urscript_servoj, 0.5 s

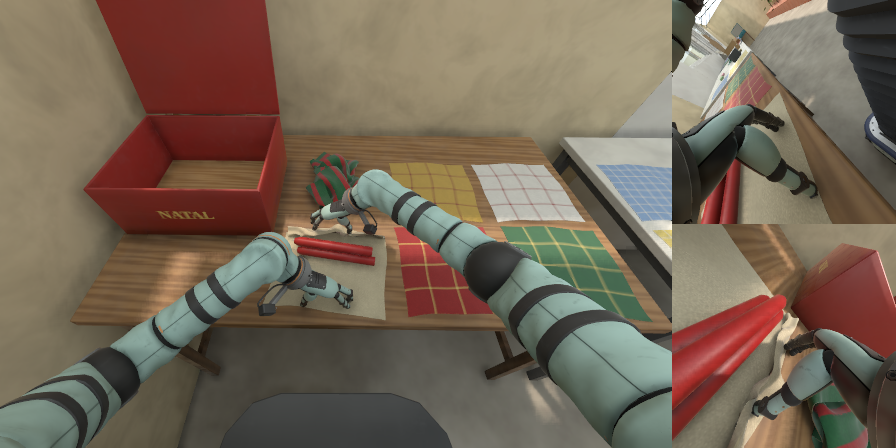R joints 61 14 -48 48 93 -62 -40, 577 11 811, 12 0 -99, 16 99 2, 81, tips 14 -6 103, 18 89 104, 3 90 105. L joints 29 25 -40 105 83 -86 -13, 364 23 811, 0 -2 -100, 0 100 -2, 81, tips 13 11 103, 18 -88 105, 4 -90 105. Torso joints 275. Base. Head 0 46. Camera 121 1 1397, 63 0 -78, 0 -100 0
servoj([1.0625, 0.2448, -0.8334, 0.8396, 1.6297, -1.0822, -0.6988]) # right
rq_move(0) # right
set_thumb([0.014, -0.006, 0.103]) # right
set_index([0.018, 0.089, 0.104]) # right
set_middle([0.003, 0.090, 0.105]) # right
servoj([0.5023, 0.4447, -0.7054, 1.8299, 1.4533, -1.5080, -0.2277]) # left
rq_move(0) # left
set_thumb([0.013, 0.011, 0.103]) # left
set_index([0.018, -0.088, 0.105]) # left
set_middle([0.004, -0.090, 0.105]) # left
set_torso([0.275])
set_base([0.000, 0.000, 0.0000])
set_head([0.0008, 0.7992])

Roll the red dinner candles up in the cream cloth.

servoj([1.0813, 0.2241, -0.8174, 0.7731, 1.6170, -1.0439, -0.7757]) # right
set_thumb([0.014, -0.005, 0.103]) # right
servoj([0.5066, 0.4423, -0.7127, 1.8215, 1.4523, -1.5153, -0.2230]) # left
set_thumb([0.012, 0.011, 0.103]) # left
set_index([0.018, -0.089, 0.104]) # left
set_middle([0.005, -0.088, 0.106]) # left
set_base([0.000, 0.000, -0.0001])
